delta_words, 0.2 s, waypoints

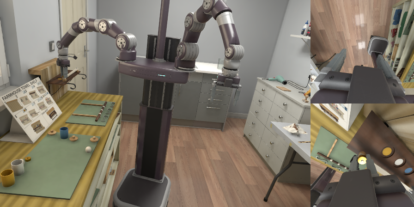R -633 479 1612, 0 100 0, -76 0 65, 25. L 355 334 970, 0 100 0, -97 0 25, 94. Base. Camera 739, 4 37 93, 99 -10 0

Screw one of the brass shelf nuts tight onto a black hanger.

R left 1 tipaway 0 close 10 L right 0 B500500500
